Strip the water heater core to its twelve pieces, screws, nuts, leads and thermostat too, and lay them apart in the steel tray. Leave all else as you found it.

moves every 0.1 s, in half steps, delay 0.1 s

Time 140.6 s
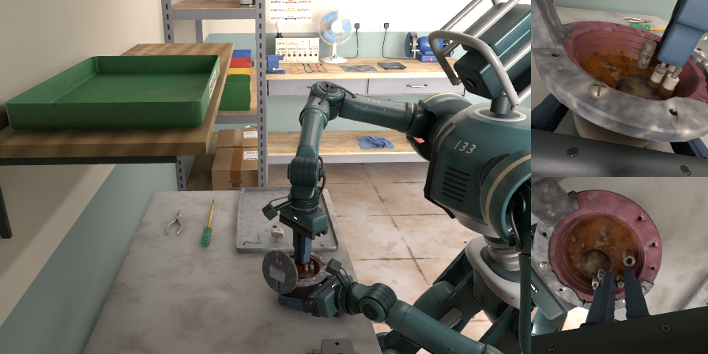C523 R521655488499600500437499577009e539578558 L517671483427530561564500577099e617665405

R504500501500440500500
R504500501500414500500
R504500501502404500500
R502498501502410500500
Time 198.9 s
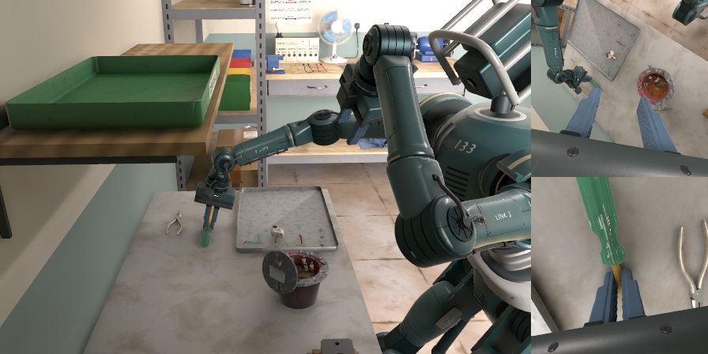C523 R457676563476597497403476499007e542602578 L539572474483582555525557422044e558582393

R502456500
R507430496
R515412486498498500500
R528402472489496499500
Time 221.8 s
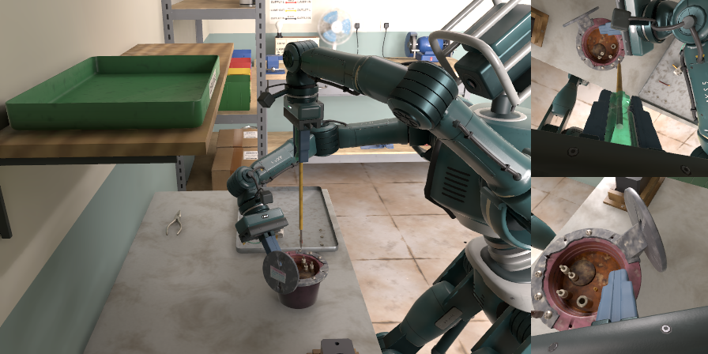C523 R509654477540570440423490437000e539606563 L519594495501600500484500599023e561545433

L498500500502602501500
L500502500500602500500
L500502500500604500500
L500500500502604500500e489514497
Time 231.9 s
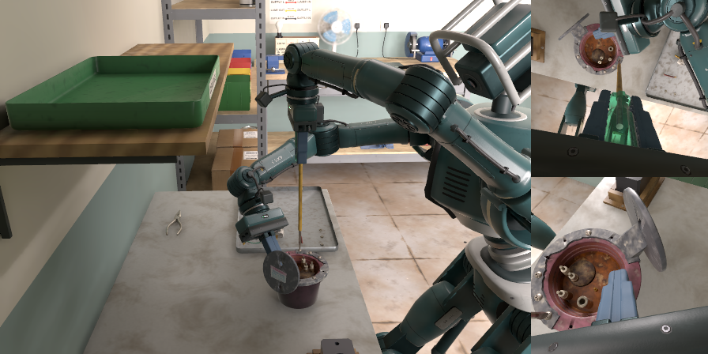C523 R509654477540570440423490437000e539605563 L519595495500600500483500599023e560546433

L498518500499390496500
L498518500499396496500
L499518502500434498500
hold
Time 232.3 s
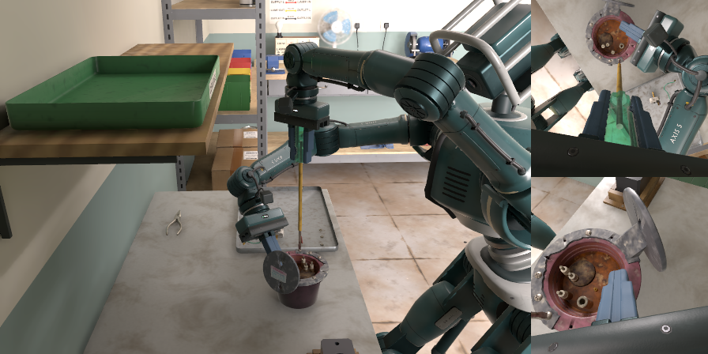C523 R509654477540570440423490437000e539605563 L519595495500600500417500556023e564541435

hold
hold
L498506500501542498500
L499498502501586498500
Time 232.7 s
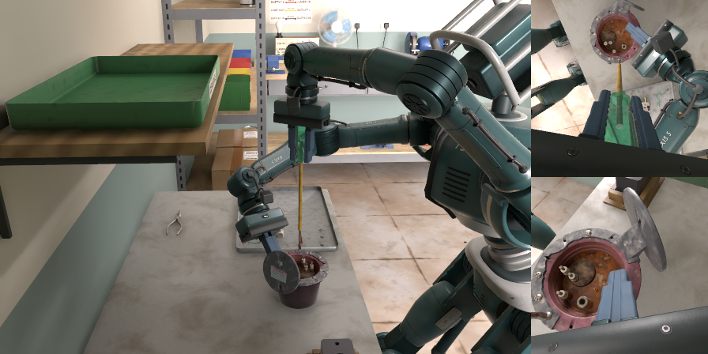C523 R509654477540570440423490437000e539605563 L519595495500600500412500548023e565541436

L498494500502602500500e485516491
L498494500502604501500
L500498500502604500500
L498500500502602500500
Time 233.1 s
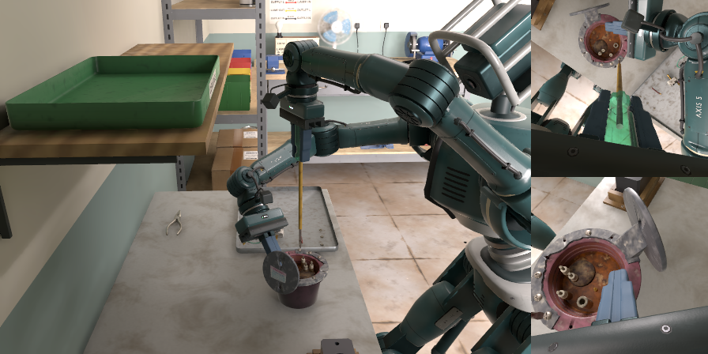C523 R509654477540570440423490437000e539606563 L519594495500600500465500594023e561545434

L498500500502602500500
L500500500502602501500
L500500500502602501500e490514494
L500502500500602500500
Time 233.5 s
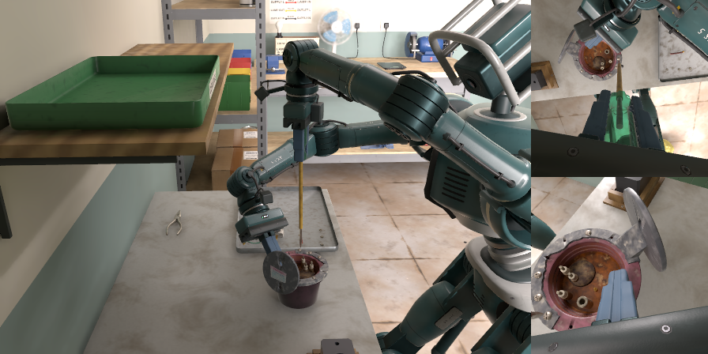C523 R509654477540570440423490437000e539606563 L519594495500600500550499586023e557550431

L498502500500604500500
L498502500502604500500
L500500498502602500500
L500500498502602501500
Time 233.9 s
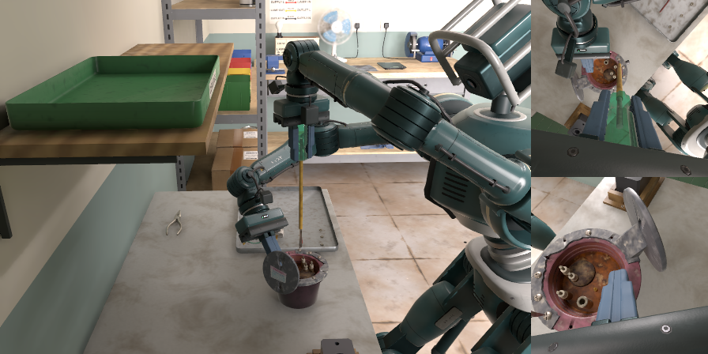C523 R509654477540570440423490437000e539606563 L519594495501600500597499525023e554555431

L500500500502602501500e493512498
L500500500500602500500
L498502500500604500500
L498504499502596500500
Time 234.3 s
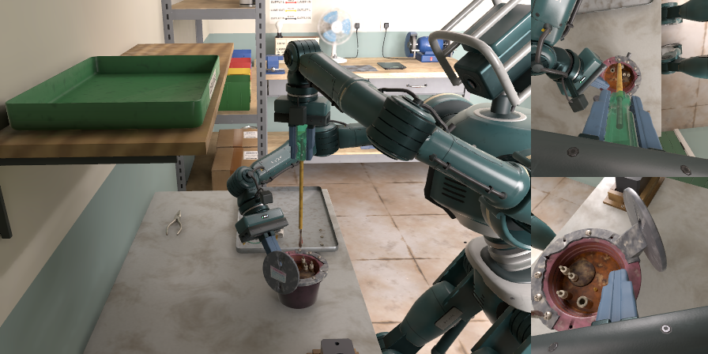C523 R509654477540570440423490437000e539606563 L519594495500600500591500458023e553557431

L498502499502558500500
L498500499500520500500
hold
hold
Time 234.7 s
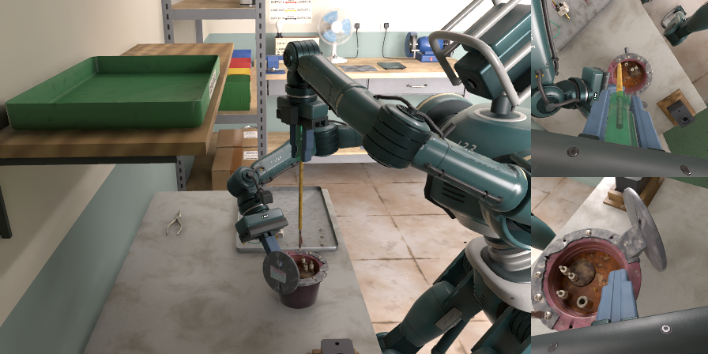C523 R509654477540570440423490437000e539606563 L519594495500600500562500422023e552560430

L500502500500500500500
hold
L498500500
L496502501
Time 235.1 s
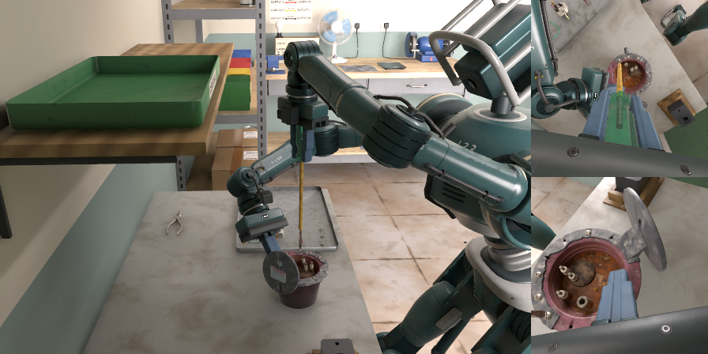C523 R509654477540570440423490437000e539606563 L519594495500600500562500422023e552560430

hold
L498504500
L500508500
L500512500
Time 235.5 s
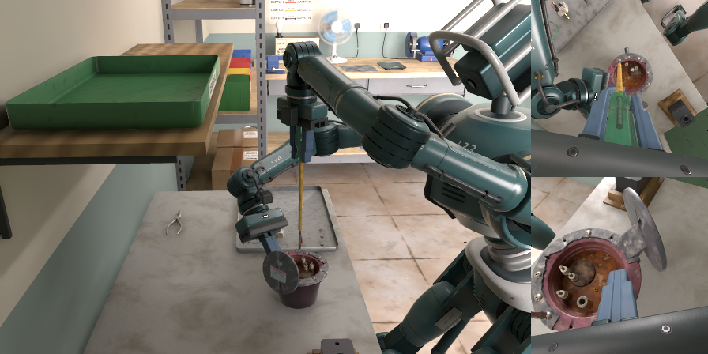C523 R509654477540570440423490437000e539606563 L519595495500600500562500422023e551560431

L498512500500494500500
L496512501500482498500
L496512501500472498500
L498512500500470498500
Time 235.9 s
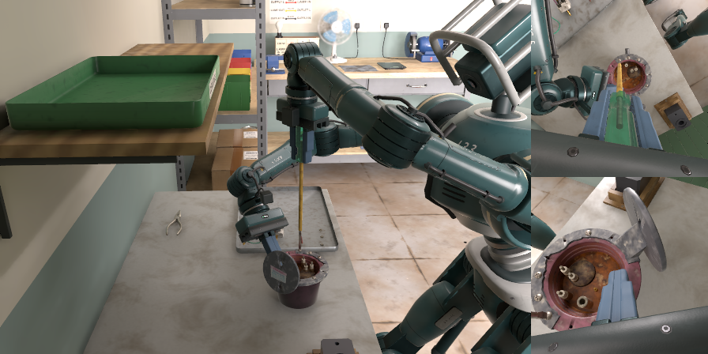C523 R509654477540570440423490437000e539606563 L519595495500600500571500430023e552560430

L498512499500476500500
hold
hold
hold
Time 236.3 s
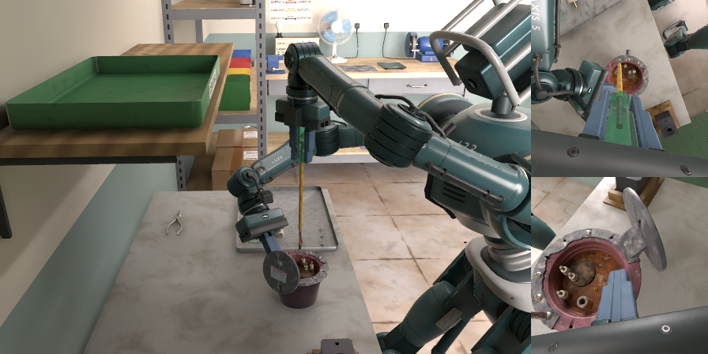C523 R509654477540570440423490437000e539606563 L519595495500600501578500437023e552560430

L496514501498452499500e506490499
L498514500498406499500
L498516500498392499500
L498516499498390499500
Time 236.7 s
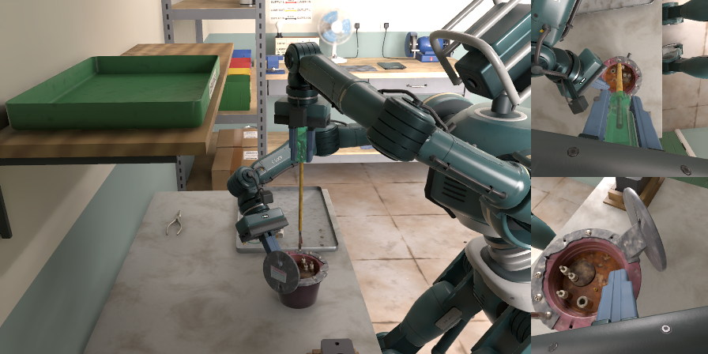C523 R509654477540570440423490437000e539605563 L519595495500600500599501486023e553556430

L496516499499388496500
L496516499499388496500
L498516500497388497500
L498516500497388497500e512480505
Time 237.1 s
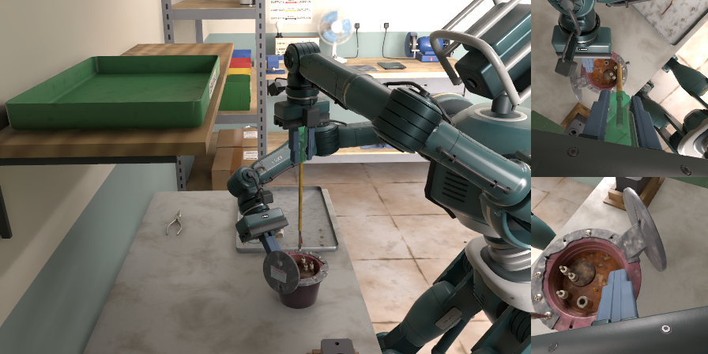C523 R509654477540570440423490437000e539605563 L519595495500600500577500564023e556553431

L498516500497388497500e516478504
L498516500497388497500
L498516500499390496500
L498516500499390496500
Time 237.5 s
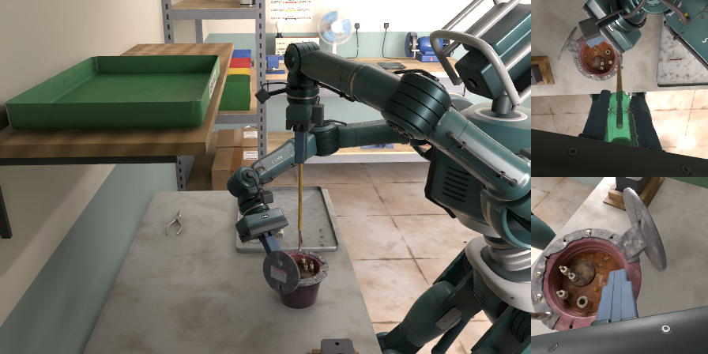C523 R509654477540570440423490437000e539605563 L519595495500600500504500600023e559547432

L500516500499388496500
L500516500499388496500
L498516500499390496500e518478514
L499516502499396496500
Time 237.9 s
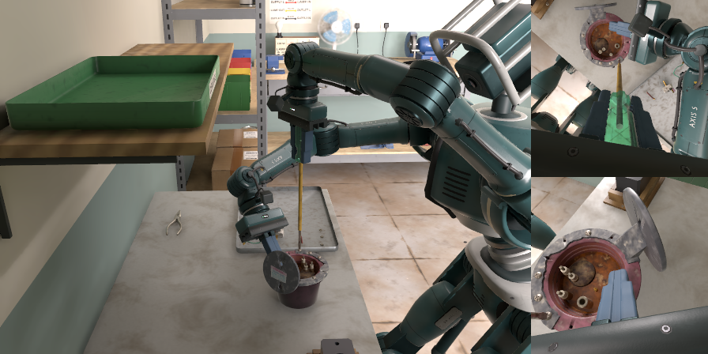C523 R509654477540570440423490437000e539605563 L519595495499600500437499578023e562544433

L499516502500434498500
L498516500500476498500
L498516500
hold
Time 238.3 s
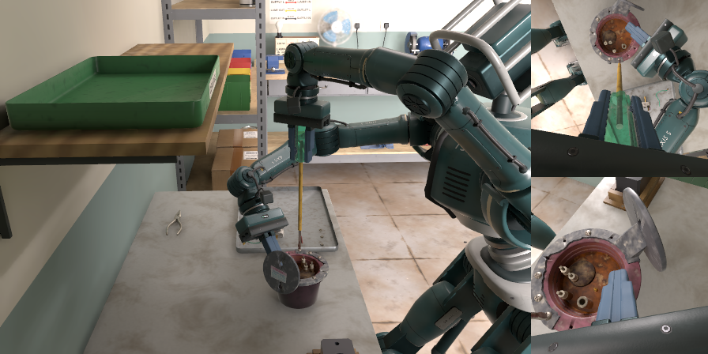C523 R509654477540570440423490437000e539605563 L519595495500600500412500548023e565541436

L498516500500506498500
L498506500501542498500
L498496500501584498500
L498494500502600500500
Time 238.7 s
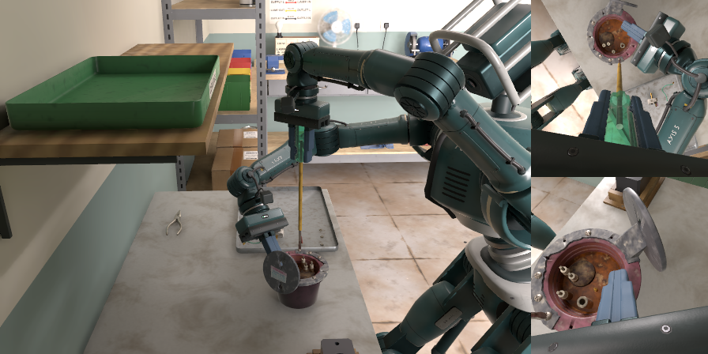C523 R509654477540570440423490437000e539605563 L519595495500600500425500566023e564542435

L500494500502602501500
L500498500502604501500
L498500500500602500500
L498500500500602500500e489516497
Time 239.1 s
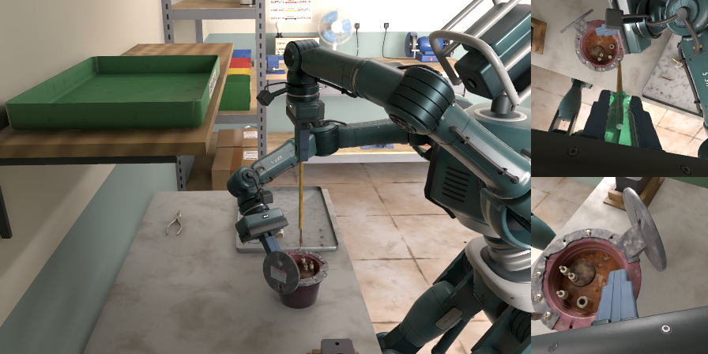C523 R509654477540570440423490437000e539605563 L519594495500600500494500600023e560546432

L498500500502602500500
L500500498502602500500
L498502499502602501500
L500502500502604501500
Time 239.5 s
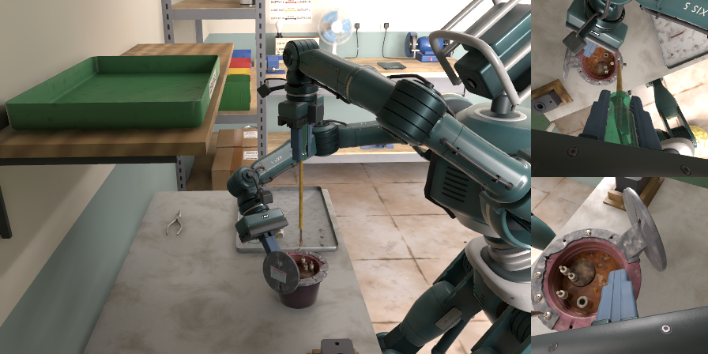C523 R509654477540570440423490437000e539605563 L519594495501600500566500575023e557551432

L500500500502602500500
L498500499500602500500e492514500
L498502500500604500500
L498500500502604500500
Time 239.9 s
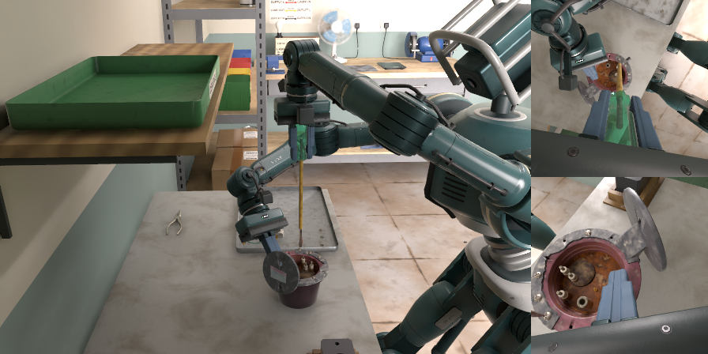C523 R509654477540570440423490437000e539605563 L519594495500600500600500506023e554555431

L498500500502602500500
L498502499502602501500
L498504500502596501500
L498502499500558500500e498504500
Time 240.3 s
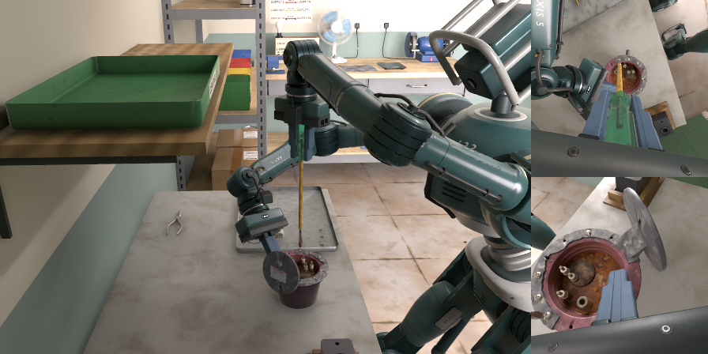C523 R509654477540570440423490437000e539605563 L519594495500600500575500434023e552559431

L500502500500520498500
L500500500500504500500
hold
hold
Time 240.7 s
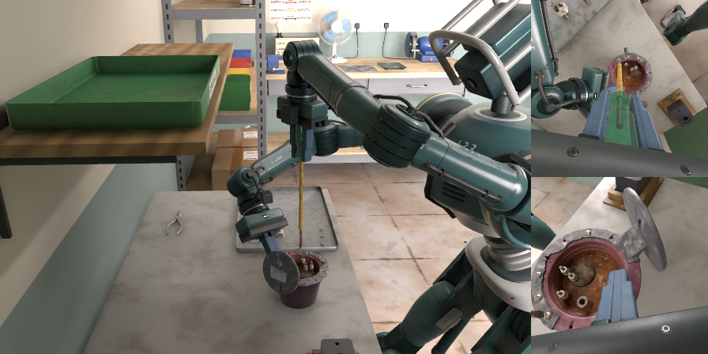C523 R509654477540570440423490437000e539605563 L519594495500600500562500422023e551560430

L496502501
hold
L498504500
L498506499
L498510499
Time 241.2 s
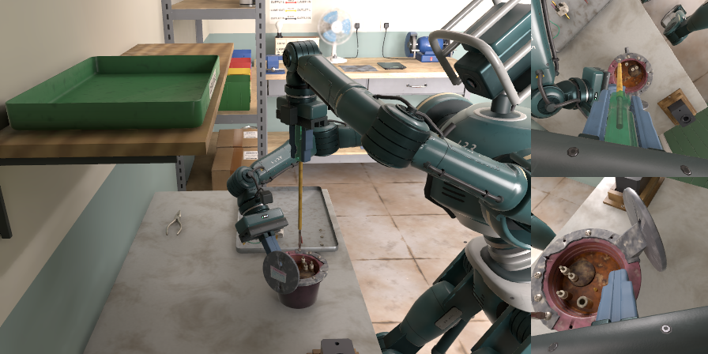C523 R509654477540570440423490437000e539605563 L519595495500600500562500422023e551560430

L498512500500498500500
L498512500500488500500
L498512500500476500500
L498512500500470498500
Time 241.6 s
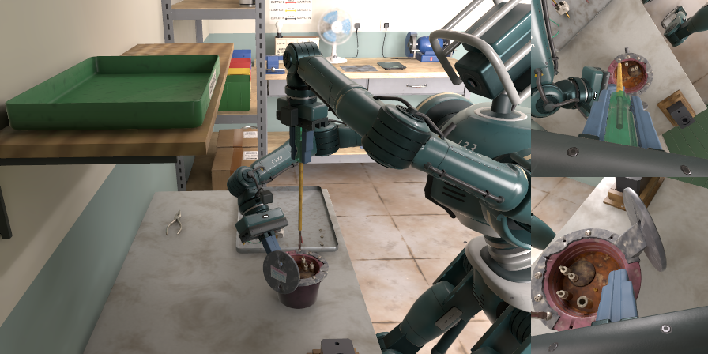C523 R509654477540570440423490437000e539605563 L519595495500600500567500426023e551560430

L496512501500472498500
L498512500500482498500
hold
hold
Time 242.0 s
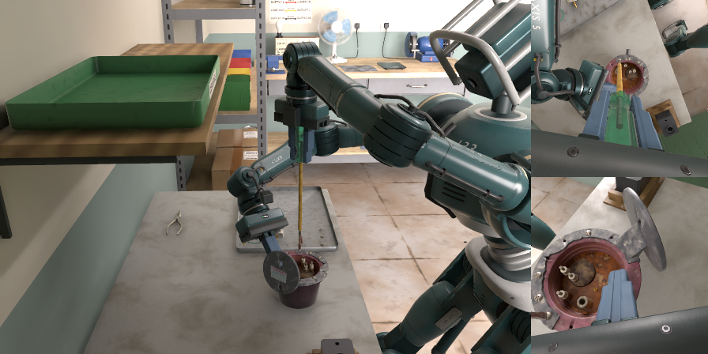C523 R509654477540570440423490437000e539605563 L519595495500600500578500437023e552560430

hold
L498512500498454499500
L500514500498408499500
L500514500498390499500
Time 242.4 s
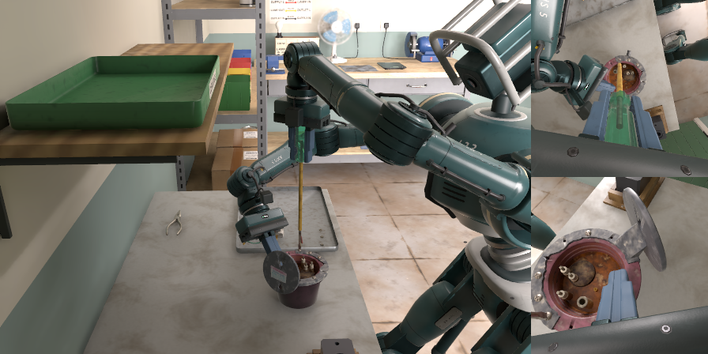C523 R509654477540570440423490437000e539605563 L519595495500600500590500457023e552559430

L498516500500388498500e510482500
L498516500499388496500
L498516500499388496500
L498516500497390497500
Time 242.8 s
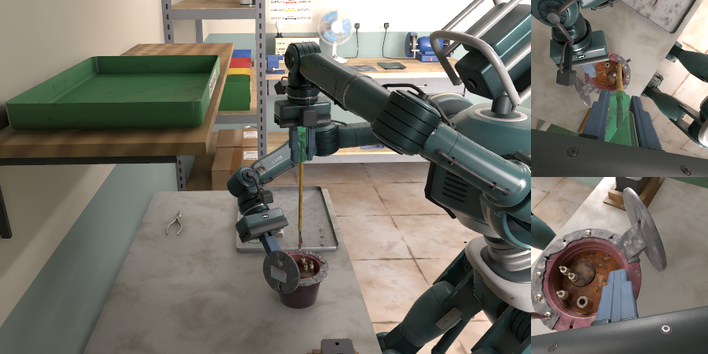C523 R509654477540570440423490437000e539606563 L519595495500600500592500538023e555555430

L499516502497390497500
L499516502497388497500
L498516500500388498500
L498516500500388498500e514478505
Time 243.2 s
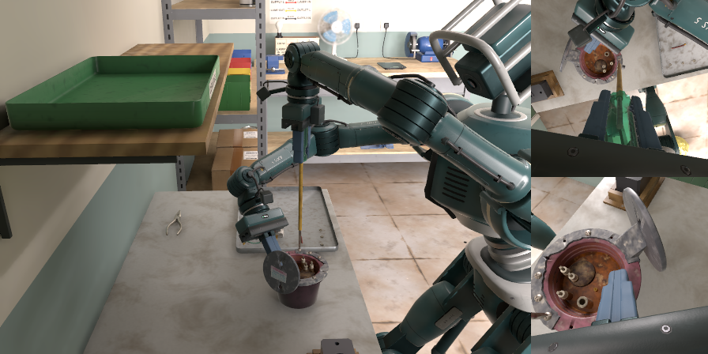C523 R509654477540570440423490437000e539606563 L519595495499600500535500594023e557551431

L498516500499388496500e515478509
L499516502499388496500e515480511
L499516502499388496500
L499516502499390496500
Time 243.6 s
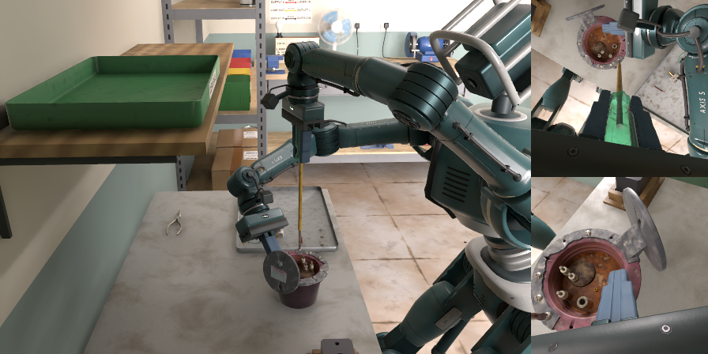C523 R509654477540570440423490437000e539606563 L519595495499600500454500589023e561545433

L498516500500396498500
L498516500500434498500
hold
hold
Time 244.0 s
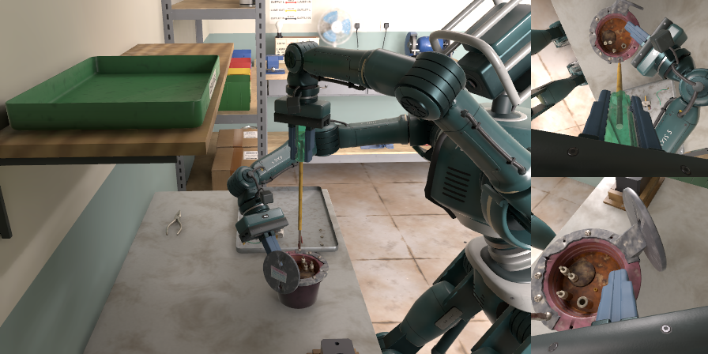C523 R509654477540570440423490437000e539606563 L519595495499600500412500548023e564541435

hold
L498506500501542498500
L498496500501586498500
L498494500502602500500
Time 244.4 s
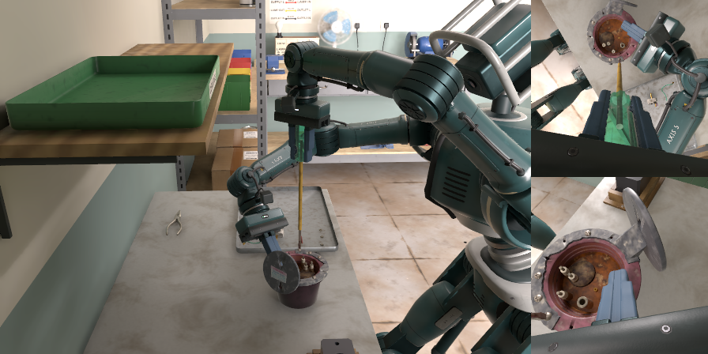C523 R509654477540570440423490437000e539606563 L519595495500600500425500566023e563542435

L500494500502604501500
L500498500500604500500e488516493
L498500499500602500500
L500500498502602500500
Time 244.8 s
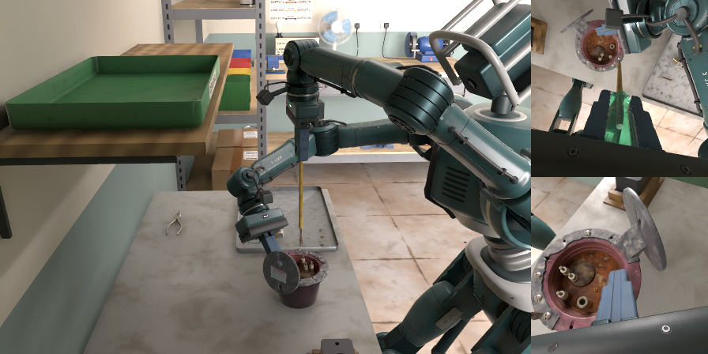C523 R509654477540570440423490437000e539605563 L519594495500600500494500600023e560547433

L500500498502602500500
L498502499502602501500
L498502500502602501500e491516496
L500500500500604500500
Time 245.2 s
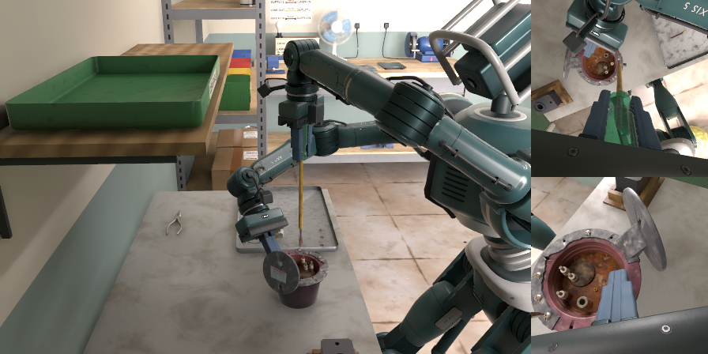C523 R509654477540570440423490437000e539605563 L519594495500600500566500575023e556551431

L498500500500604500500
L498502499502602500500
L498502499502602500500
L498500499502602500500
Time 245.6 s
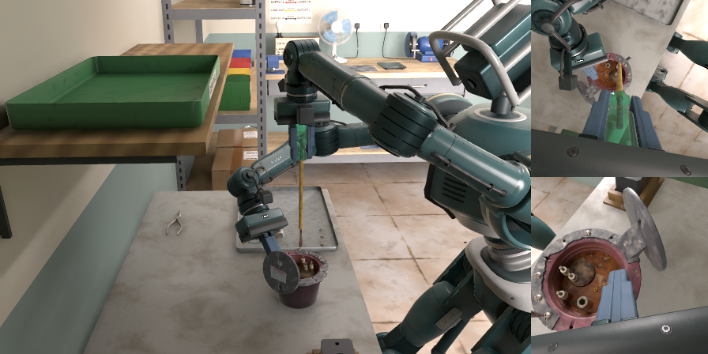C523 R509654477540570440423490437000e539606563 L519594495501600500600499506023e554556431

L498500500502602500500e494512500
L498502500502602501500
L498502500500596502500e500498500
L498502499500560500500
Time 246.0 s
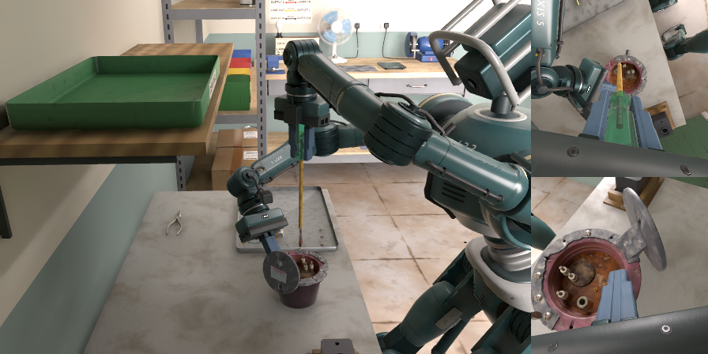C523 R509654477540570440423490437000e539606563 L519594495500600500575500434023e552559430

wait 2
L498500500500500500500
hold
L498502500
L496504501
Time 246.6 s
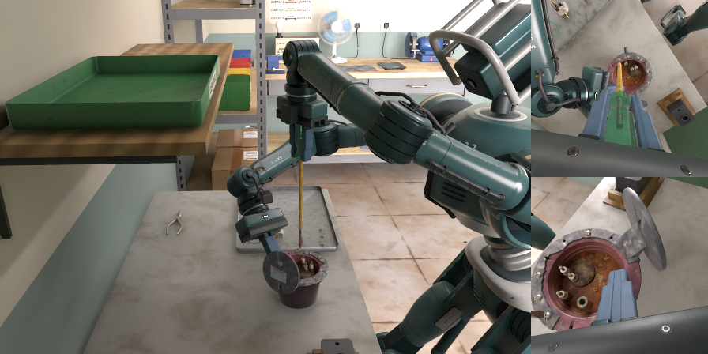C523 R509654477540570440423490437000e539605563 L519594495500600500562500422023e552558431

Le502496501
L498504500
L500508500
L498514499500498500500
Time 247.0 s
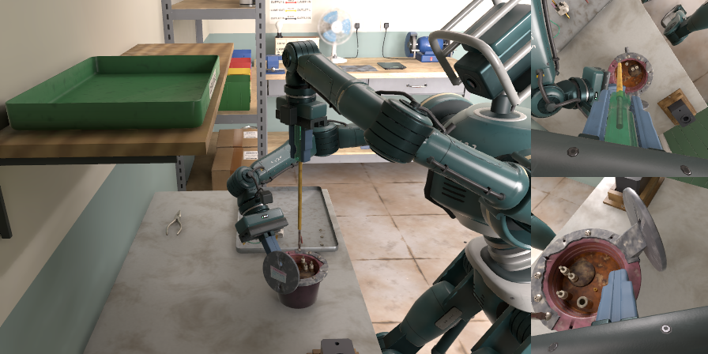C523 R509654477540569440423490437000e539606563 L519595495500600500562500422023e553558431

L498512499500488500500
L498512499500476498500
L498512500498472499500
L498512500498472499500
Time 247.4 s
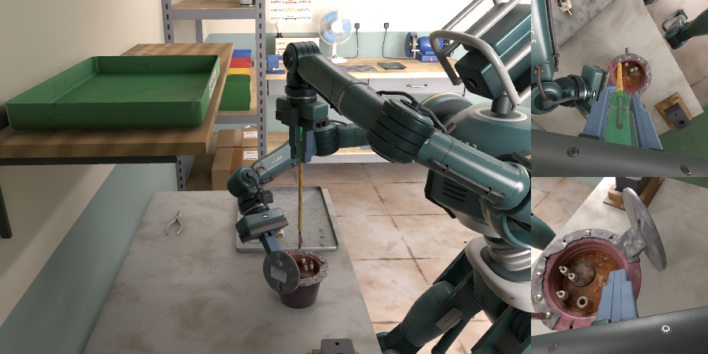C523 R509654477540570440423490437000e539605563 L519595495500600500569500428023e553558430

L498512499500482498500
L498512499
hold
hold
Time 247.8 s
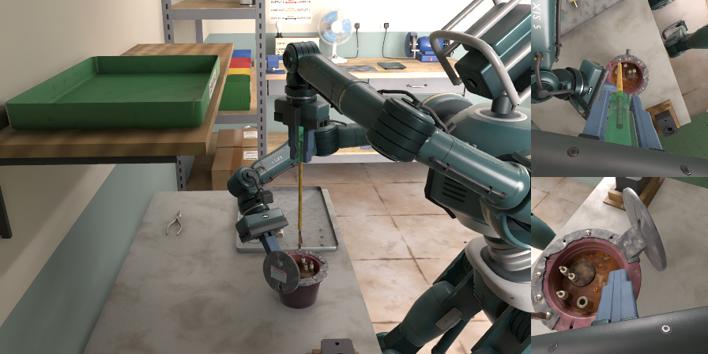C523 R509654477540570440423490437000e539606563 L519595495500600501578500437023e553557430

L498512500498452499500
L498514500498406499500
L498516500498390499500e510482500
L500516498498390499500e512480499
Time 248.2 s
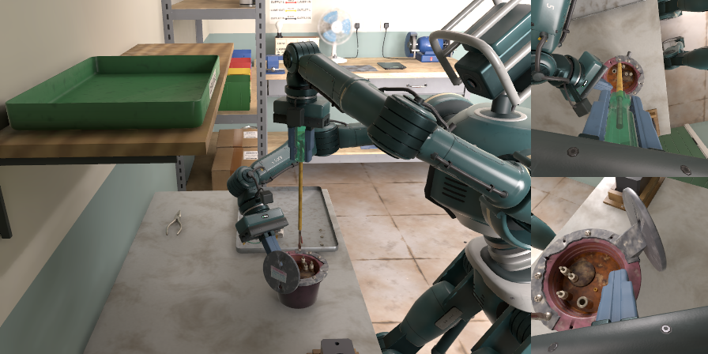C523 R509654477540570440423490437000e539606563 L519595495500600500594500467023e554556430

L500516500498390499500e511482501
L498516500498388499500e511484503
L498516500497388497500e511484503
L498516500499388496500e512482505
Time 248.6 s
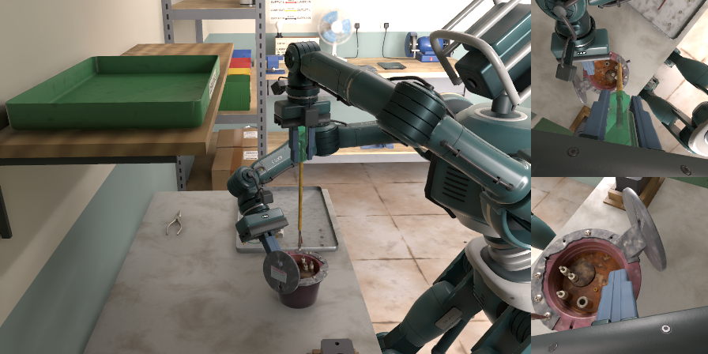C523 R509654477540570440423490437000e539605563 L519595495499600500588500547023e557551431

L500516500497388497500
L500516502497388497500
L500516502499390496500
L498516500499388496500
